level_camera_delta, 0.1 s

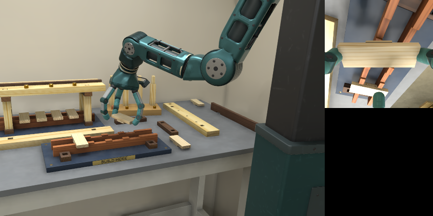R -130 317 950, -17 97 -17, 26 -12 -96, 93, tips 0 -62 152, 54 31 152, -35 20 151. Base. Camera 425, 1 28 96, 100 -5 0

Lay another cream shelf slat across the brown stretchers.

R500501503500500500485t499511500i489486500m500500500 B466500514
